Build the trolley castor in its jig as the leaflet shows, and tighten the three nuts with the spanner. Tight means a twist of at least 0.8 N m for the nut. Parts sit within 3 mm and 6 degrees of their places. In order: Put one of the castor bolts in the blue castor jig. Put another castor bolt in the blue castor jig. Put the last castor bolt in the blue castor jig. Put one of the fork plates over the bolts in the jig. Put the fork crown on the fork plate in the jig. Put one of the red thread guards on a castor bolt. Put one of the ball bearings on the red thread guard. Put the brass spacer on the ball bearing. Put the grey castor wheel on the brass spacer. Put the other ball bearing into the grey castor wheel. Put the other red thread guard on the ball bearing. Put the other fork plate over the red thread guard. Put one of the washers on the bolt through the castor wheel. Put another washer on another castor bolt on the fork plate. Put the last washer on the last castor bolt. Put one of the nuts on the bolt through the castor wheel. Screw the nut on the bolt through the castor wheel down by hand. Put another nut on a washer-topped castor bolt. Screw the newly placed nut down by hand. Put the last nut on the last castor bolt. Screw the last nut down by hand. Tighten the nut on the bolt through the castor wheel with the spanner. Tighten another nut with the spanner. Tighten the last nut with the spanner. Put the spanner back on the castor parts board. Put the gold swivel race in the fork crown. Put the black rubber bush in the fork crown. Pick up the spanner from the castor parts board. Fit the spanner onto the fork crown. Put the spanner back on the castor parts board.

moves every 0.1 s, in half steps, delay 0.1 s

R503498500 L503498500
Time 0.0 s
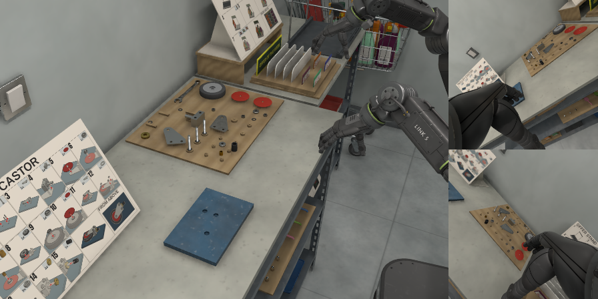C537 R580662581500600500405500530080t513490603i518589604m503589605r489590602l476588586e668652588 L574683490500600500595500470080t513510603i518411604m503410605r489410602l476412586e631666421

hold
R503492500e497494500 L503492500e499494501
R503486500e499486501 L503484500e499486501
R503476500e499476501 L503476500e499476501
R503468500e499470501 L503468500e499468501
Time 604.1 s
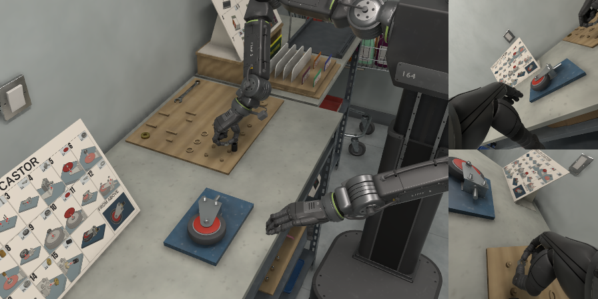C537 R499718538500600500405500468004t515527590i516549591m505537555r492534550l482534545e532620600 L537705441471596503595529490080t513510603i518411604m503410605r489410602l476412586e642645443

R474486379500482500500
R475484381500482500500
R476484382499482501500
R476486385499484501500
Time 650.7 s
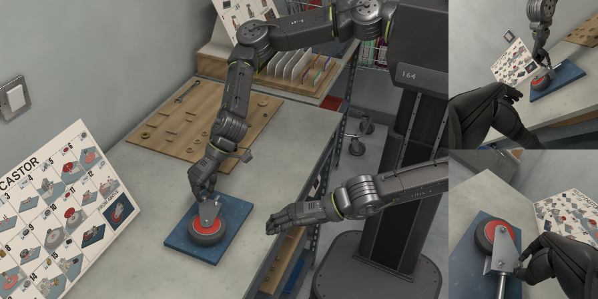C537 R486717482500600500421500439007t512526604i514553605m506538554r492534549l481534545e522644565 L537705441471596503595529490080t513510603i518411604m503410605r489410602l476412586e642645443

Rt490503500i509497500m500500502
Rt492505500i508495500
Rt498507500i502493499r500500501l500500501
Rt506511499i496489497m500500501
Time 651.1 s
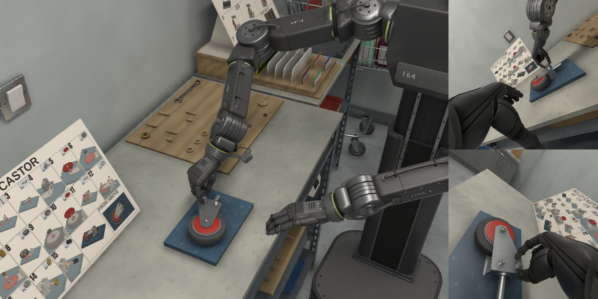C537 R486717482500600500421500439003t502528605i524550606m506538556r492534551l482533546e522644565 L537705441471596503595529490080t513510603i518411604m503410605r489410602l476412586e642645443

Rt511515497i493485495r500500501
Rt514510498i495490496
Ri497491497m500500501
Rt513511497r500500501
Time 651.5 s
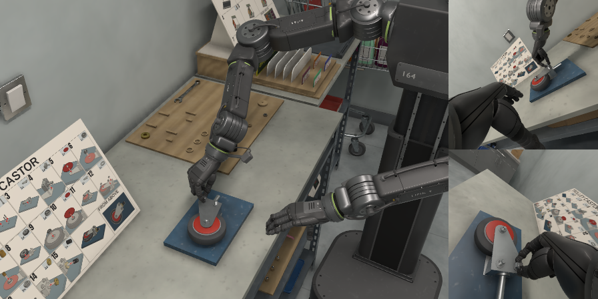C537 R486717482500600500421500439000t506531605i519547605m506538557r492534552l482533547e522644565 L537705441471596503595529490080t513510603i518411604m503410605r489410602l476412586e642645443

Ri498489495
Rt508514495i497487494
Rt507515494i497486494
Rt507517493i498485494
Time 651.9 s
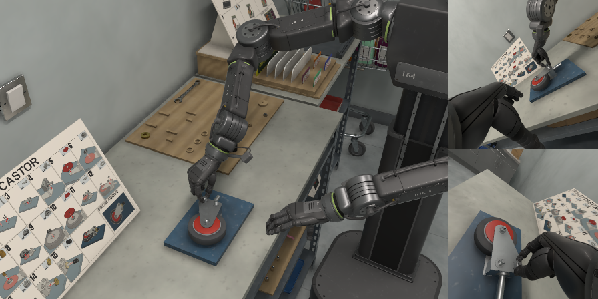C537 R486717482500600500421500439001t511529606i517549606m506538558r492534553l482533547e522644565 L537705441471596503595529490080t513510603i518411604m503410605r489410602l476412586e642645443

Rl500500501
Rt505518493
Rt499500499i500501500
Rt498497499i500503500
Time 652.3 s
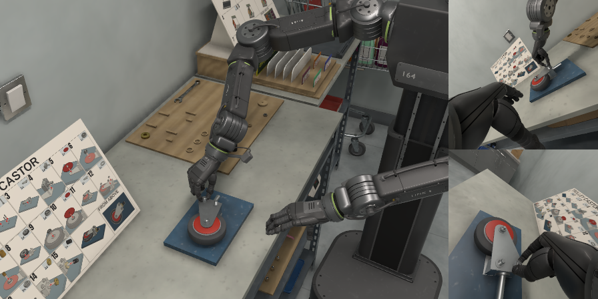C537 R486717482500600500421500439002t516529605i513549606m506538558r492534553l482533548e522644565 L537705441471596503595529490080t513510603i518411604m503410605r489410602l476412586e642645443

Rt498496500i499505500
Rt498497500i501504500
Rt494499500i505502500
Rt490502500i509498500
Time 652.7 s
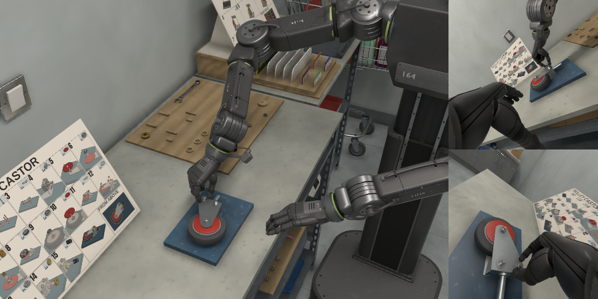C537 R486717482500600500421500439008t513525605i514554606m506538558r492534553l482533548e522644565 L537705441471596503595529490080t513510603i518411604m503410605r489410602l476412586e642645443

Rt489505500i509495500
Rt494507499i505494499
Rt503510499i499491498
Rt510513498i495487496
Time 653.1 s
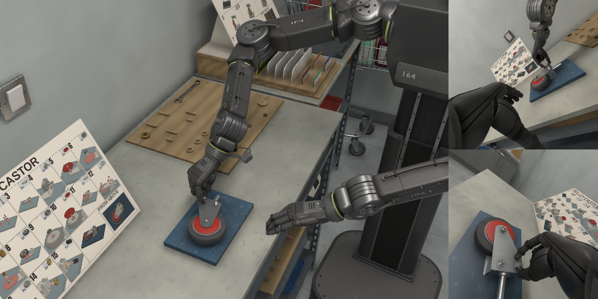C537 R486717482500600500421500439000t502530604i523549605m506538558r492534553l482533548e522644565 L537705441471596503595529490080t513510603i518411604m503410605r489410602l476412586e642645443

Rt512514497i494486495
Rt513509498i496490496
hold
Rt513511497i498490496
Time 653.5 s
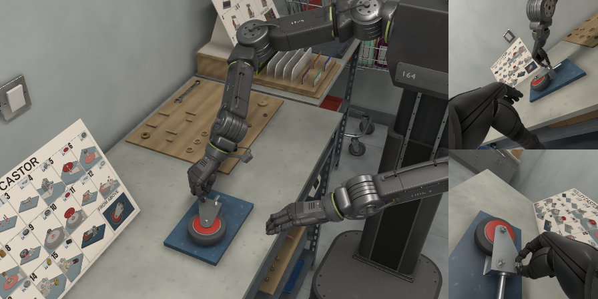C537 R486717482500600500421500439000t506531605i519546605m506538558r492534553l482533548e522644565 L537705441471596503595529490080t513510603i518411604m503410605r489410602l476412586e642645443

Rt511513495i497488495
Rt511514494i497487494
Rt510516494
Rt509517494
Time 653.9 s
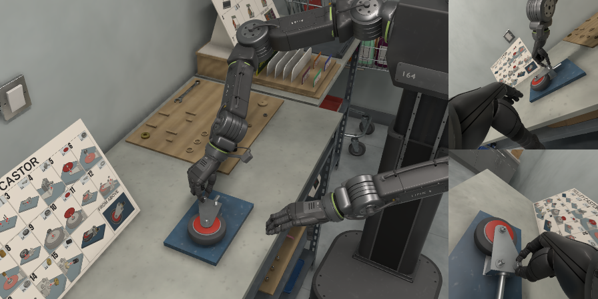C537 R486717482500600500421500439001t510529605i518548606m506538558r492534553l482533548e522644565 L537705441471596503595529490080t513510603i518411604m503410605r489410602l476412586e642645443

Rt508517493
Ri499485494
Rt503498500i496503500
Rt503495500i496506500
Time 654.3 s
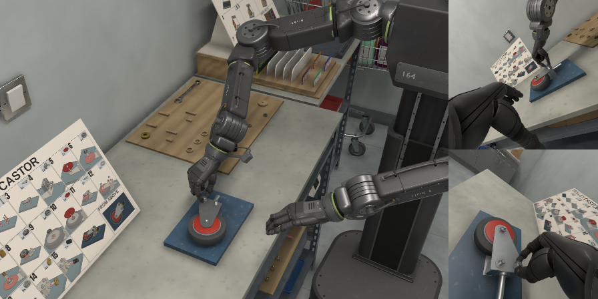C537 R486717482500600500421500439002t511529605i516549606m506538558r492534553l482533548e522644565 L537705441471596503595529490080t513510603i518411604m503410605r489410602l476412586e642645443

Rt501496500
Rt497498500i503503500
Rt492501500i508499500
Rt490504500i510496500
